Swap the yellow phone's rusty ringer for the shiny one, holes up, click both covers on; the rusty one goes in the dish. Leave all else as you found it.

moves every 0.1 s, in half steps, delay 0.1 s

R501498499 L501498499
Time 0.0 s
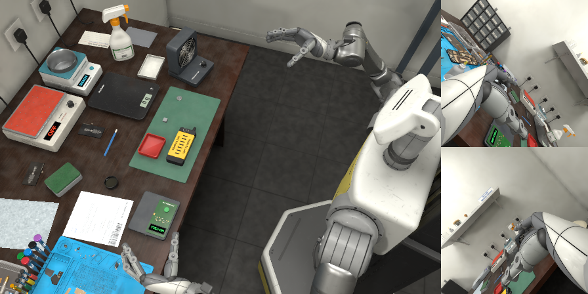C558 R550718475411505454454488588104t509490633i525612635m507613635r489613631e664782491 L459734324473503596596497527104t509510633i525388635m506387635r489387631e551796257

Ri499500500m500498500
Ri497500500m499479498r500489501
Ri494500500m498453484r499455493
Ri493500499m500442458r499437468
Rm501460454r500448443
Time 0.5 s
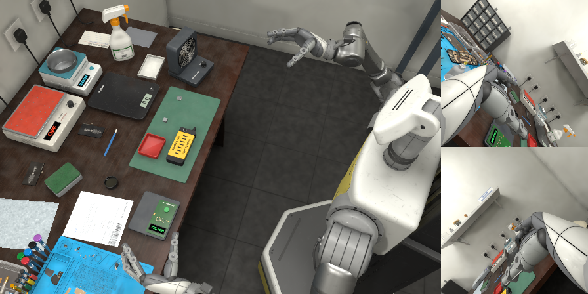C558 R550718475411505454454488588093t509490633i522612635m505587631r488594632e664782491 L459734324473503596596497527104t509510633i525388635m506387635r489387631e550796256

Rm502484468r500477450
Rr501495478
Rm500499493r501500493
hold
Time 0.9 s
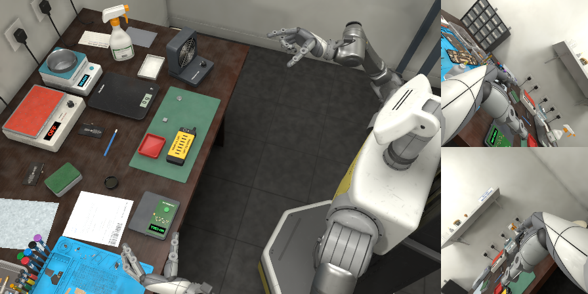C558 R550718475411505454454488588074t509490633i517612634m507547585r488543574e664782491 L459734324473503596596497527104t509510633i525388635m506387635r489387631e550796256

Li500499500
Lt502485504i501493497m500495500r500499500
Lt507453504i502476488m500484497r499490497
Lt514419491i503465478m499469492r497482493
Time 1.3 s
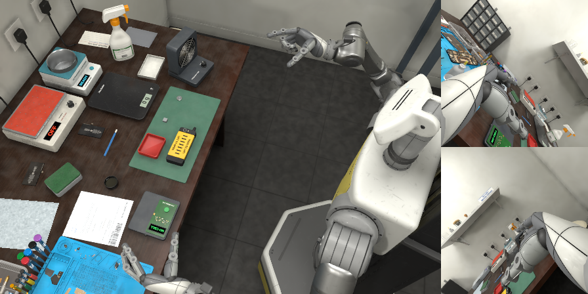C558 R550718475411505454454488588073t509490633i517612634m506547581r489543572e664782491 L459734324473503596596497527104t509507634i525387635m506386635r489387631e550796256

Lt518408470i503465473m498461482r494467482
Lt514432466m498467479r494473483
Lt508466476m499481485
Lt503489489i500500499m500493494r498495495
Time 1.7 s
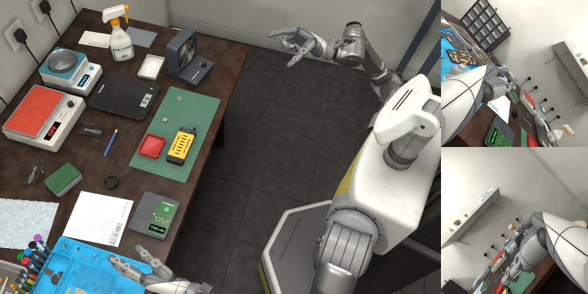C558 R550718475411505454454488588073t509490633i517612634m506547581r489543572e664782491 L459734324473503596596497527046t527409614i528350611m505343618r483354615e550796256

Lt500500499i496511510m500509508r500501501
Lt498515500i490540525m499555524r501524514
Lt495534494i490573524m500601502r504579512
Lt494548484i495576512m502595464r507600472
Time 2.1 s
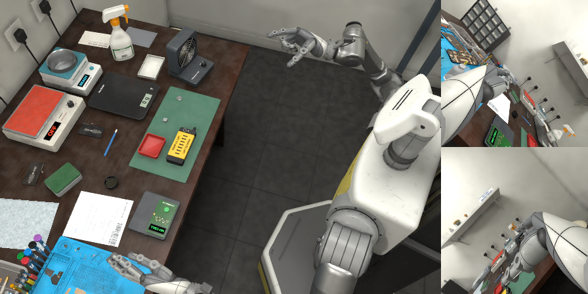C558 R550718475411505454454488588073t509490633i517612634m506547581r489543572e664782491 L459734324473503596596497527024t529401605i523366624m504355627r482357617e550796256

Lm503555450r507572445
Lt498519488m502516469r504526456
Lt499506496
Lt500504497i501507498m500501493r500500494
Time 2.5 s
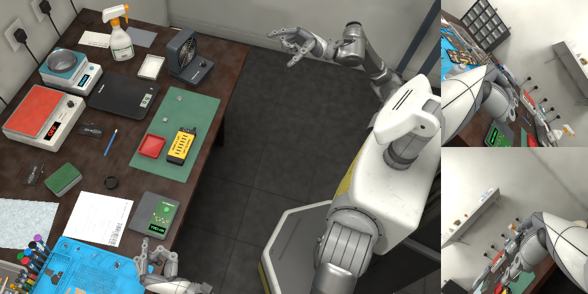C558 R550718475411505454454488588073t509490633i517612634m506547581r489543572e664782491 L459734324473503596596497527000t523448590i518441637m506452587r489456578e550796256

Li500506498
R497500497501500499500t501504501i500492502 L503500503
R484504488504496496500t501508501i499489502 L502500511496504501500
R466510474509492492500t502510500i500487501 L501502526491508502500i500501500r500500499
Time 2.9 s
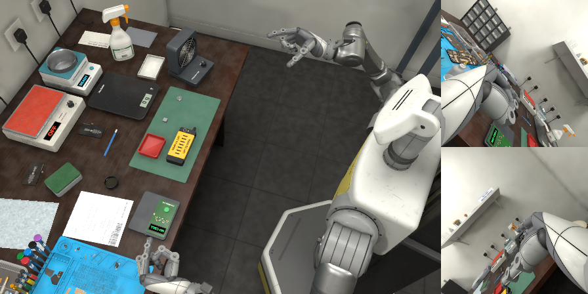C558 R550718475411505454454488588071t509491633i517610634m506547581r489543572e664782492 L459734324473503596596497527000t523452587i518448635m506453581r489456572e550796257

R444516459514486485500t502510500i500489499 L501506543486514502500i500501500
R426520448518484481500t502510500i500490496 L500510557483518502500
R421522445519482480500t502510496i500496498 L499512565479520503500
R419522443518482478500t501504499i500497497 L501512569477522504500
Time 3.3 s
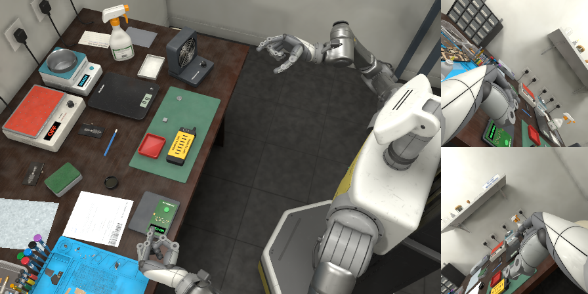C558 R538722466417518447444485582050t511504634i516593634m506547581r489543572e652776500 L460736333482512598598501518000t523452587i519448634m506453580r489456571e545793256

R419522443520482477500t501504496e388456534 L503510572477522504500
R418522442521482478500t500505499i500495499m500500499r500500499 L502510574477522504500
R417522440521482478500t500501499i499500500 L500512572476522503500e433468515
R418522442521482478500t500500499i500500499 L500512572476522503500
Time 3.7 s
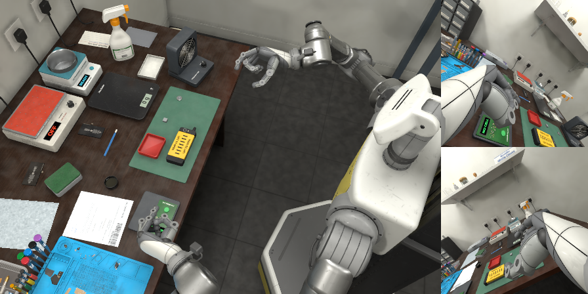C558 R520729454429538441431483571040t513512630i516589631m506547580r489543572e629767507 L460740349498529596600506501000t523452587i519449634m506453580r489456571e532786256

R418522442518482478500 L502512574477522504500
R420526441518482478500m500500501 L505512574477522504500
R421530442519482480500e389472476 L503514572477522504500
R422536443519484480500e397478469 L503518572477522504500
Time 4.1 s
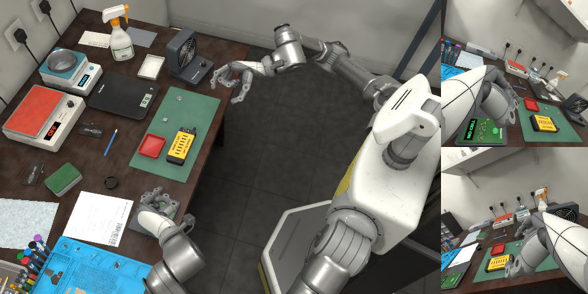C558 R503735441445557439420486558040t513512630i516589630m506547580r489543571e604758506 L460744365512545589598507483000t523452587i519449634m506453580r489456571e517778261

R424542445518484481500e406480464 L502522571479520503500
R425548446517484482500e414486459 L502526571479520503500
R429554448517484482500 L503532570479520503500
R430558450518486484500 L504534567480518505500
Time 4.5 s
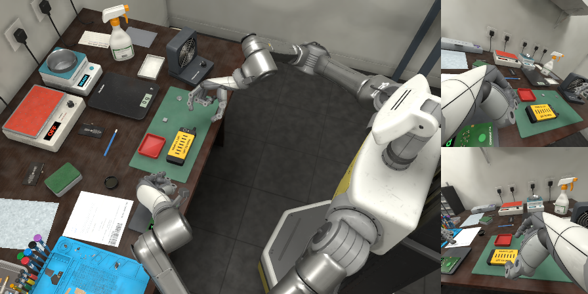C558 R486745429463572442412492546040t513512630i516589630m506547581r489543571e584754499 L461750380524559577594505467000t523452587i519449634m506453580r489456571e504772270

R432558451516486485500 L504532561481516503500
R440554454514488485500 L503528554484514503500e467496556
R455542465511490488500 L504520540489512502500
R470528476507494493500 L504512526493508501500
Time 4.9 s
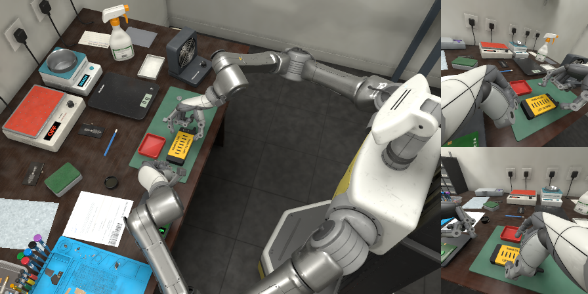C558 R472759418479583448406498535040t513512630i516589630m506547581r489543571e569751489 L461758393532570564589501454000t523452587i519449634m506453580r489456571e496770281

R486512488
L503498503
hold
hold
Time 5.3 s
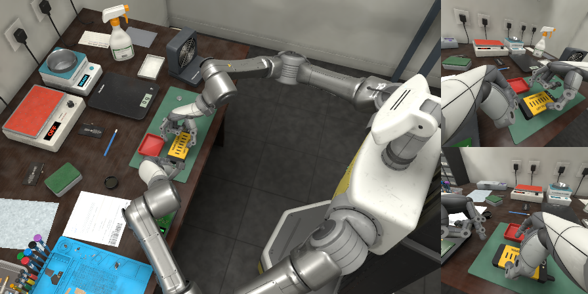C558 R468763415483585450405500533040t513512630i516589630m506547581r489543571e564750485 L461760396534572561587500451000t523452587i519449634m506453580r489456571e494769284

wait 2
R504496502 L504496502
hold
R503496500
hold
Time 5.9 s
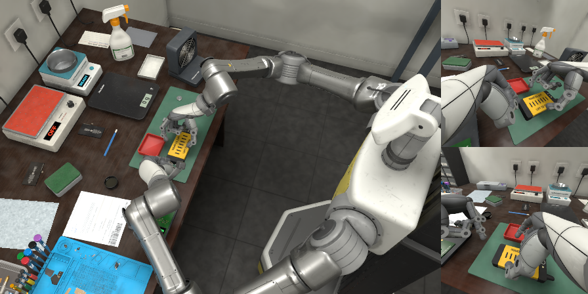C558 R468763415483585450406500533040t513512630i516589630m506547581r489543571e565750485 L462759396534572561587500451000t523452587i519449634m506453580r489456571e494769284

R503498500
hold
R503502497504500499500 L504502504
R500506492509500498500 L509508510
R498516483516500494500 L513516518
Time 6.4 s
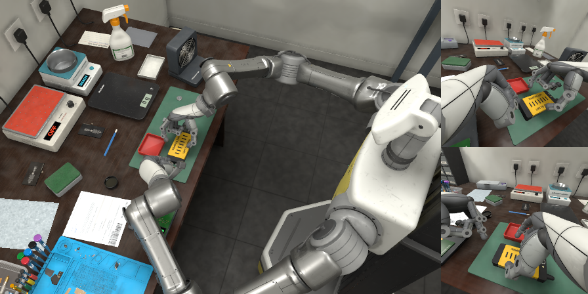C558 R468763415483586452406500533040t513512630i516589630m506547581r489543571e564750485 L462760397534572561587500451000t523452587i519449634m506453580r489456571e494770284

R499524474523500493500 L514522525
R497526476523500493500e470488470 L513526526
R500526482516500494500 L514526525499500501500
R502526490510500496500 L513522521
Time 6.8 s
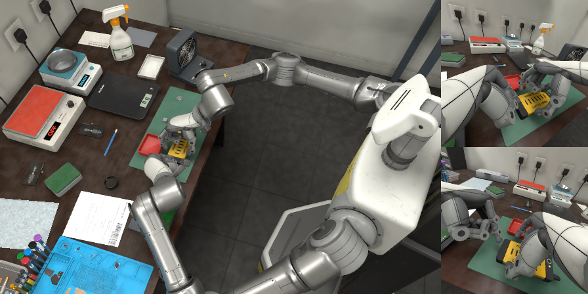C558 R467769411488593465405500533040t513512630i516589630m506547581r489543571e559746480 L464765402534572561587500451000t523452587i519449634m506453580r489456571e495772287

R503524497 L508518515
R503516500 L504512507
R503506500
hold
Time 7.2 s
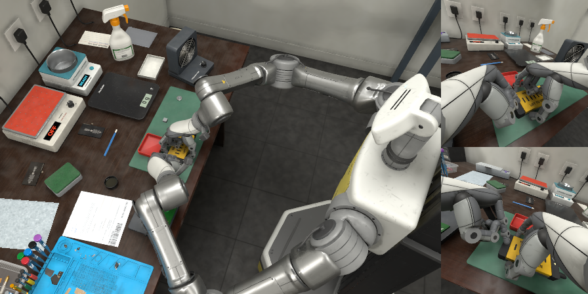C558 R467774410489594468405500533040t513512630i516589630m506547581r489543571e558747478 L465769404534572560587500451000t523452587i519449634m506453580r489456571e496774289

hold
Ri500499499 L503500500
Rt501503496i500496496
Rt501504495i500495495 L503502500
Rt501504495i500501500 L503502500
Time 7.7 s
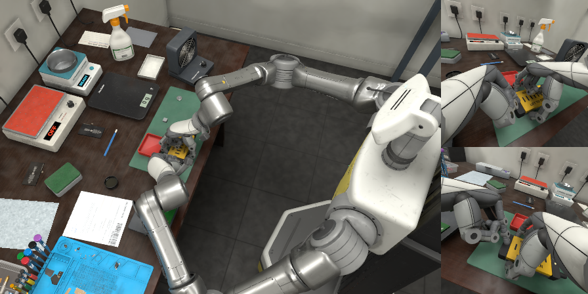C558 R467774410489594468405500533038t513513629i516588629m506547581r489543571e558747478 L465770404534572560587500451000t523452587i519449634m506453580r489456571e496775289

Rt500506499i500495500m500500499 L503504500i500499500
Rt501517500i502481497m501500497r500501498 L503508500
Rt502529496i504469490m501500496r500500497 L503510500
Rt503534492i505467488r500500497 L503512500
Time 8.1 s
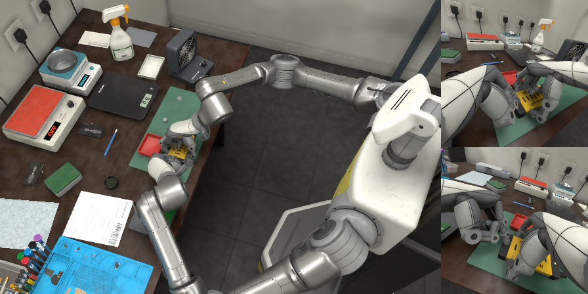C558 R467774410489594468405500533034t514516626i516585628m506547579r489543571e558747478 L465770404534572561587500451000t522452587i519450634m506453580r489456571e496775289

Rt503534490i505468487m500500497r500500497 L503516500
Rt503533490m500500497r500500497 L503520500i499497501
Rt503533490m500500497r500500497 L503522500i498494502
R499496501t503533491m500500497r500501497 L503524500i498493502
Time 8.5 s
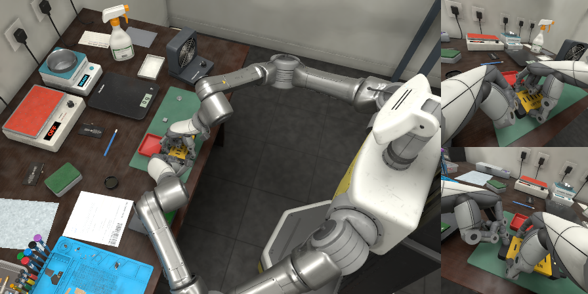C558 R468774410489594468405500533032t514517626i517584627m507547575r489543566e558747478 L465770404533572561587501451000t522453587i520452633m506453580r489456571e496775288

Rt503533491m500500497r500501497 L503526500i499495501
R500494503t503533490m500500497r500501497 Li498495502
R501492501t503534490i505469488m500500497 Li498492503
R501490501t503534490m500501497r500501498
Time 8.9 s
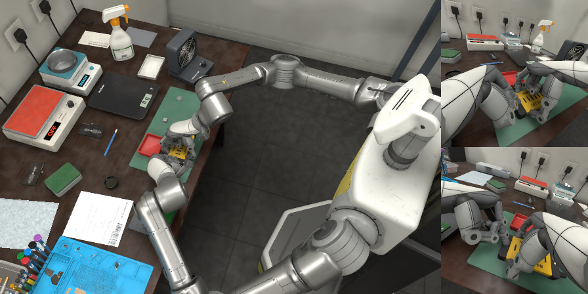C558 R468774410489594468405500533032t514517626i517584627m507547571r489544563e557747478 L465770404533571562587501451000t522453587i520453633m506453580r489456571e497776288

R500488503t503533491i504469488
R499492501t503533491m500501498r500502499
R500496500t503533491m500501499 Li497491503
Rt503533491
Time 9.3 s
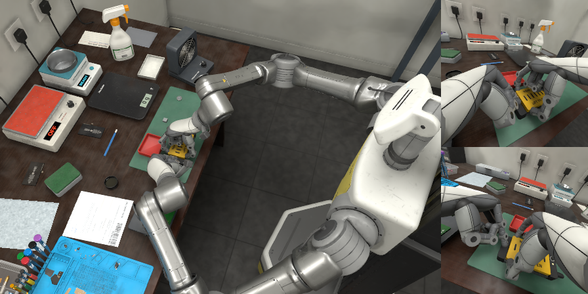C558 R467772410489594468406500533033t514517626i518584627m507548568r489546561e557746478 L465770404533571562587501451000t522453587i519453633m506453580r489456571e497776288

R501498501t503533491 Li497489503
Rt503533491 Li497488504
Rt503533491
Rt503533491
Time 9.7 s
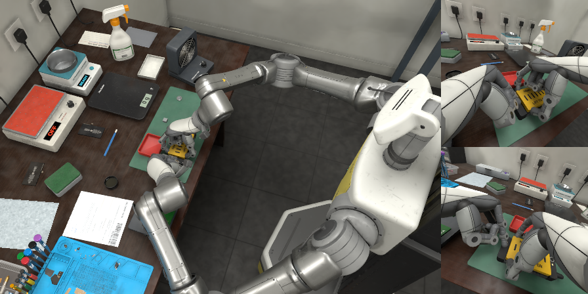C558 R467772410489594468406500533033t514517626i518584627m507549567r489547560e557746478 L465770404534571562587501451000t523452587i519453632m506453580r489456571e497775288

Rt503533491i503469489
Rt503533491 Li497487504
Rt504533491 Li496486504
R500502503t503534491
Rt503534491 Li496485505
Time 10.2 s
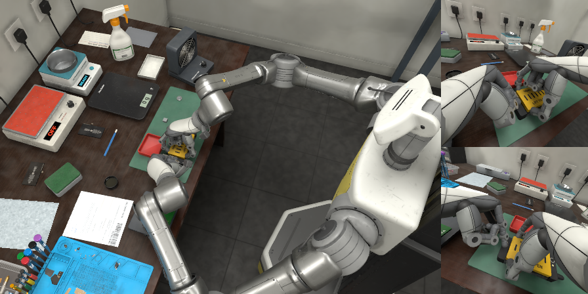C558 R467772410489594468405500533033t514517626i516584627m507549567r489547560e557746478 L465770404534571562587501451000t523452587i520453632m506453580r489456571e497775288

R500500503t503534491i505470489 Li496484505
Rt503534491
Rt503534490 Li496483505
Rt503534490 Li495481505
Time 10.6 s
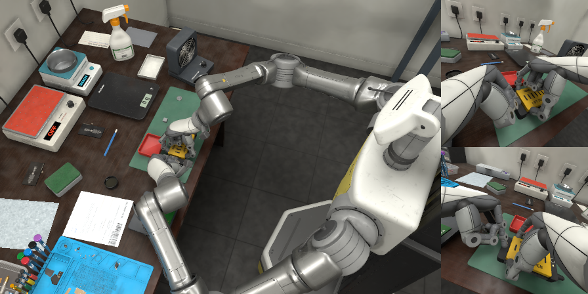C558 R467772410489594468405500533033t514517626i516584627m507549567r489547560e557746478 L465770404534571562587501451000t522452587i519454633m506453580r489456571e497775288

Rt503533491 Li495480505
Rt503533491 Li495478505
Rt503533491
Rt503533491 L503526503
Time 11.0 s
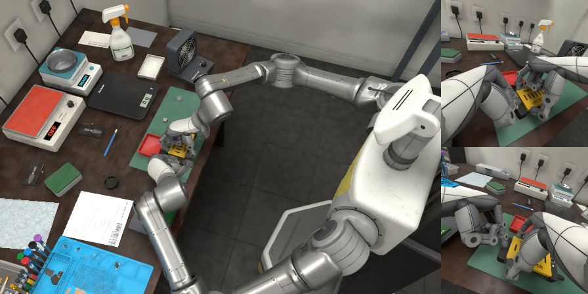C558 R467772410489594468405500533033t514517626i516584627m507549567r489547560e557746478 L465770404534571562587501451000t522452587i519453633m506453580r489456571e497775288

R500496503t503533491 L503522503i495478505
R501482504t503533491 L503508503e501506507
R506472516t503533491 L501494501i495477504
R519478545t503533491 L500484497
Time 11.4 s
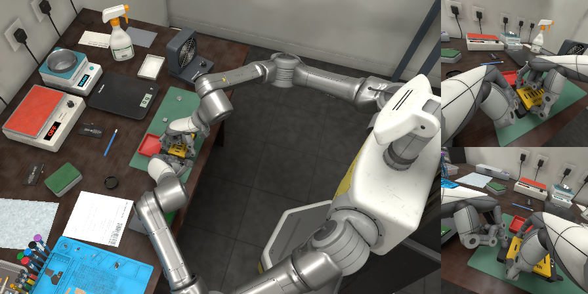C558 R467770410489594468405500533033t514517626i516584627m507549567r489547560e557745478 L465770404534572561587500451000t522452587i519449634m506453580r489456571e496775289

R533488575t503533491e544504549 L498474489
R539492588t502533491e558514555 L495462470i499502500
R539496588499500501500t502533491e558508553 L488462457i502511498
R538498587t502533491e562506551 L489472461i502514497
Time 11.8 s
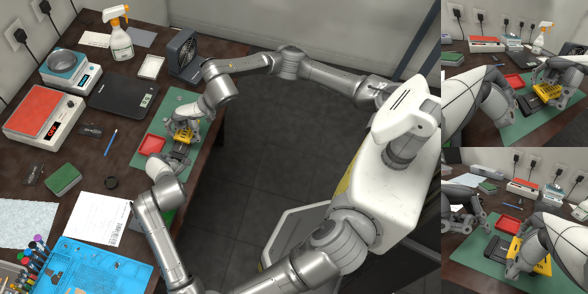C558 R472767424488594468406500533033t514517626i516584627m507549567r489547560e565745488 L464765401534572560587500451000t523452587i516434638m506453580r489456571e495772287

R534506580t502533491 L493482474
R526526562500502500500t502533491 L498490489
R516540539t502533491
R509538516t502533491 Li500501500
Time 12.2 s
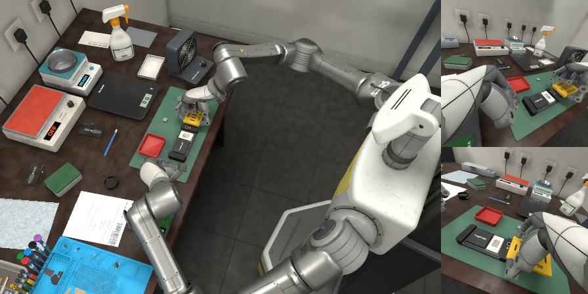C558 R479769441487594467406499533033t514517626i516584627m507549567r489547560e578747498 L462760395534572560587500451000t523452587i518447635m506453580r489456571e495769283

R504526504t502533491
R503518500t502533491i505469490
Rt502532492
Rt502532492
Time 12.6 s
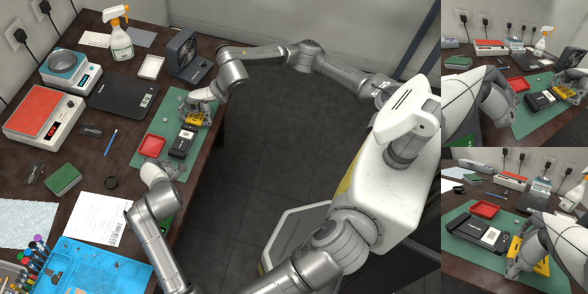C558 R480774443487594467406499534033t514518624i516585627m507549567r489547560e581749499 L462760395534572560587500451000t523452587i519449634m506453580r489456571e495769283

Rt502532493
Rt501532493
Rt501524496i504476494 L501498501
R500512497t500508499i501491499 L503500503
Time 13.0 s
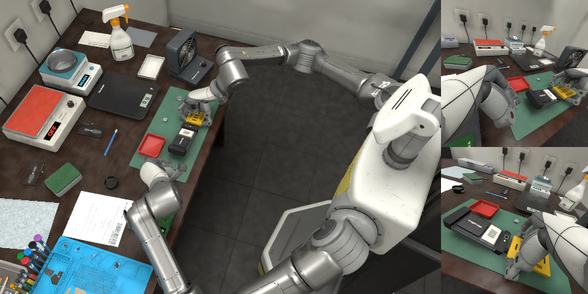C558 R480774443487594467406499534033t514517624i516584627m507549567r489547560e581750499 L462761395534572560587500451000t523452587i519449634m506453580r489456571e495769283

Rt500500501i500500501 L504502507
Rt500500501i500501501 L505502512
Rt500500502i500500502 L506502516
Rt500498502i500502503m500500501r500499501 L510502520
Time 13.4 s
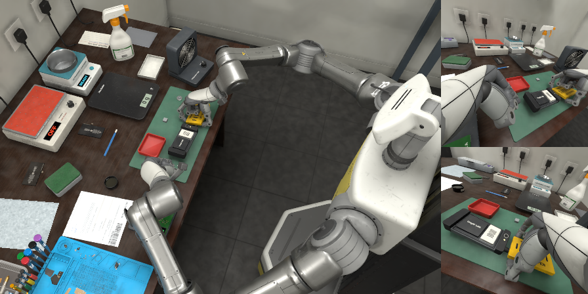C558 R480776443488594467406499534034t514517625i516585627m507549567r489547560e581750498 L463761396534572560587500451000t523452587i519449634m506453580r489456571e495770284

R503498497t499496504i500505504 L513504526
R502488496t499495504i500506504 L512506532
R500474494i500506503 L512508532
R494462478500502500500i500501500m500499502r500500501 L513506529
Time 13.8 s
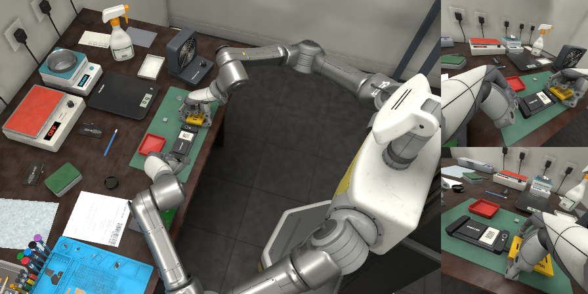C558 R480775443487594468406499534039t513514629i516589632m507549568r489546561e581750498 L464762402534572560587500451000t523452587i519449634m506453580r489456571e494770288

R485460460503504500500m500499506r500499505 L513504526e497512527
R476476441506506500500i500499498m500498508r500498507 L512504522
R474492432507506502500m500499508r500498507e441494456 L508504517
R479500444r500499505 L506502513
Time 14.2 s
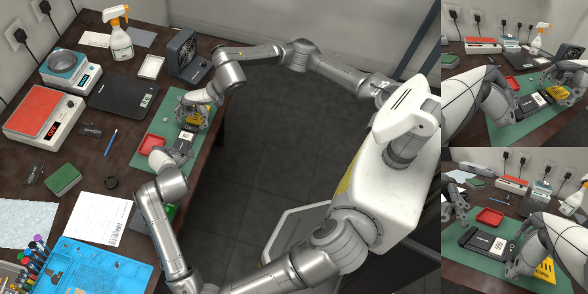C558 R477768435487594470407499536040t513512630i516589631m507547574r489545566e573745495 L467764408534572560587500451000t523452587i519449634m506453580r489456571e493772292

R486500461503504500500m500500503 L505500509
R494498481
hold
R503500500
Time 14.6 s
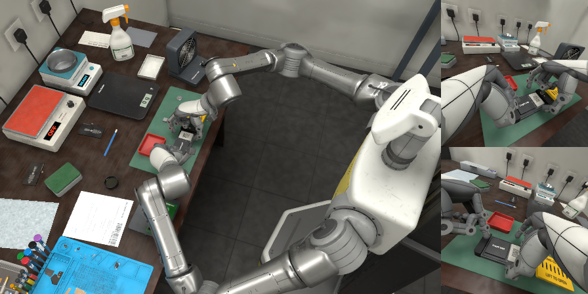C558 R473768426486595473408497539040t513512630i516589630m507547579r489544571e565744488 L467765410534572560587500451000t523452587i519449634m506453580r489456571e492772294

hold
R503498500
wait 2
R503496500
Rm500500501
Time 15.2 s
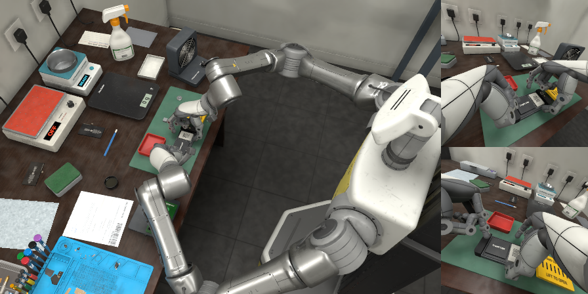C558 R473768426486595473408497539040t513512630i516589630m507547580r489544571e565744488 L467764410534572560587500451000t523452587i519449634m506453580r489456571e492773294

hold
hold
R505498506501500501500 L507498507
R509498513501498501500 L509498513
R511500515 L509498516500498500500
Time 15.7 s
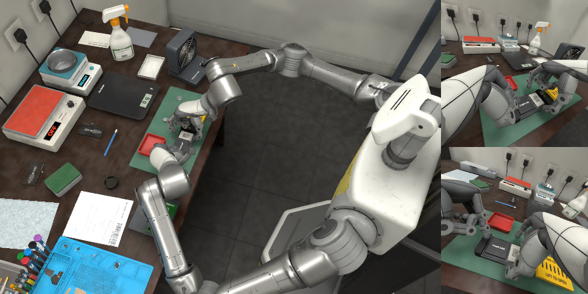C558 R473768427485595473408497539040t513512630i516589630m507547580r489544571e566744489 L467765410534572560587500451000t523452587i519449634m506453580r489456571e492773294

R509500513 L509498513
R507498507 L508498509
hold
hold
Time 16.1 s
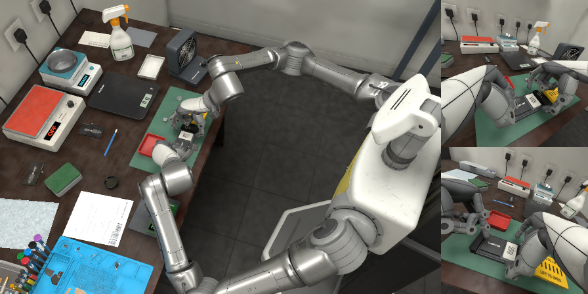C558 R474768429485595473408497538040t513512630i516589630m507547580r489544571e568744491 L469764413533572561588500452000t523452587i519449634m506453580r489456571e492773297

hold
R501502499499500501500t501503497i501497497 L503502506501500501500
R499506496t501504495i500495495 L505506512
R497510494t501504495i500496495 L508510517
R497512494t501504496i500496496 L509512522
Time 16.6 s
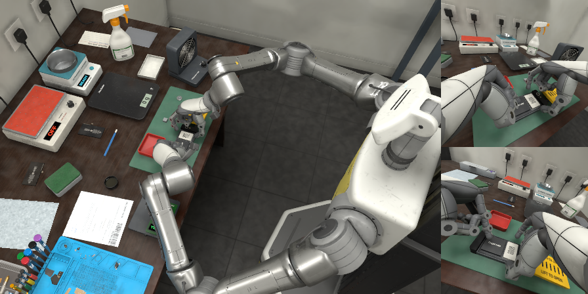C558 R474769429485595472408496538035t513515627i516586627m507547580r489544571e568745491 L469765414533572561588500452000t523452587i519449634m506453580r489456571e492773297

R499514496t501503497i501496498 L510514523
R501512499 L510514523
R503510500t500502499 L506512516
R503508500t500500502i500499500 L504510507
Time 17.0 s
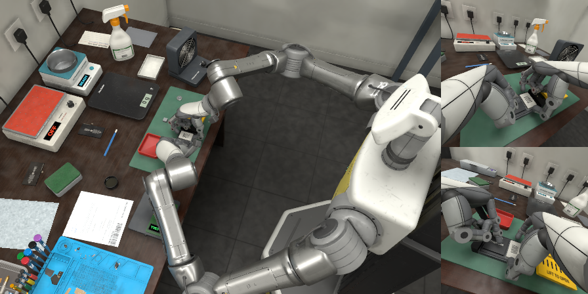C558 R473772428485595472408496538029t514518622i517581624m507547580r489544571e568746490 L471769419533572561588500452000t523452587i519449634m506453580r489456571e492775301

Rt500505501i501494498m500500498r500500499
Rt500500499i499500500m499500500r500500501 L503500500
Rt500501499i499502500
hold
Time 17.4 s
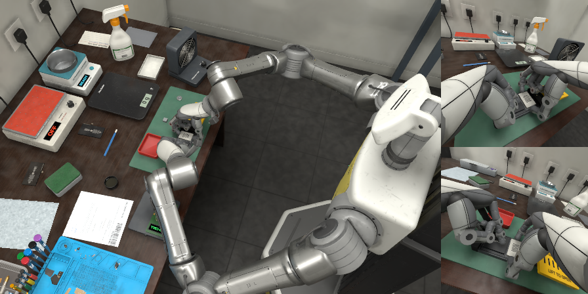C558 R474773428485595472408496538026t515520623i517578623m507547579r489544570e568747490 L471770420533572561588501452000t523452587i519449634m506453580r489456571e492776301

Ri500498500
Rt501504500i501495500 L503500500
Rt501505500 L503502500
Rt500501500i500499500
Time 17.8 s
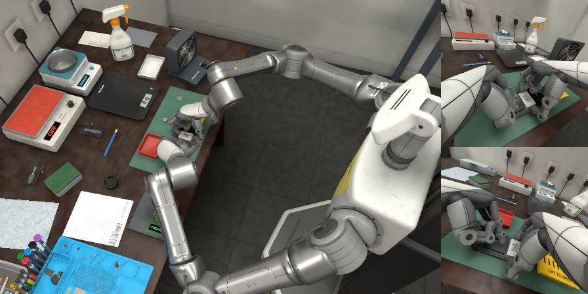C558 R474773428485595472408496538026t515520622i517578623m506547580r489544572e568747490 L471770420533572561588501452000t523452587i519449634m506453580r489456571e493776301

Rt500505499i500495499m501500499r500500499
Rt500505499m501500497r500500497 L501502501
R501498501500498500500t501506499
R501498501i501495499m500500497r500500498 L503504500i500498501
R503496500t500504499i501494498r500500498
